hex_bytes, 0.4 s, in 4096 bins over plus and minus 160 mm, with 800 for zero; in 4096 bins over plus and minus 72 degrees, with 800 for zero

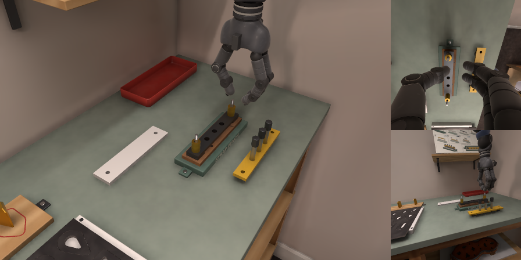R 121 413 673, 3 100 -2, 84 -4 -54, 27, tips 0 -25 175, 15 25 177, -15 26 177. Base. Camera 1403, 2 62 78, 100 -4 0

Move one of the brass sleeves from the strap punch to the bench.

88F708A648107FE800E4880078C83680084882A800838823800800800
